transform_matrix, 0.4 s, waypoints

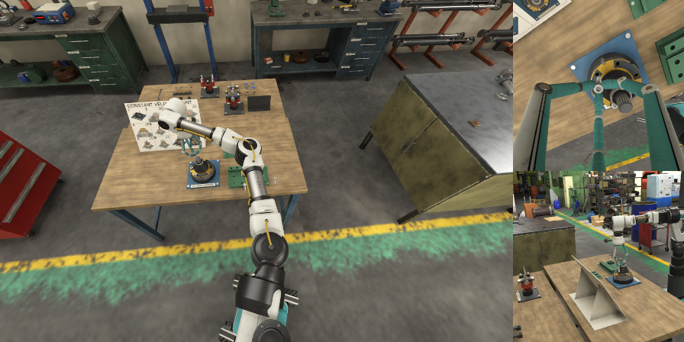R 550 -653 148, -2 1 -100, -77 63 2, 10, tips 0 -11 198, 10 6 198, -10 6 198. Base. Head -76 56. Camera 51 -81 986, 13 -54 -83, -97 -24 0
matrix: -0.633 -0.774 -0.017 0.550 -0.774 0.633 0.013 -0.653 0.001 0.022 -1.000 0.148; gripper: 0.010; thumb: 0.000 -0.011 0.198; index: 0.010 0.006 0.198; middle: -0.010 0.006 0.198
base: 0.000 0.000 0.000
head: -1.325 0.977

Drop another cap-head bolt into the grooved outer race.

matrix: -0.627 -0.779 -0.011 0.551 -0.779 0.627 0.010 -0.653 -0.001 0.015 -1.000 0.134; gripper: 0.008; thumb: 0.000 0.005 0.193; index: -0.011 -0.008 0.188; middle: 0.012 -0.007 0.188
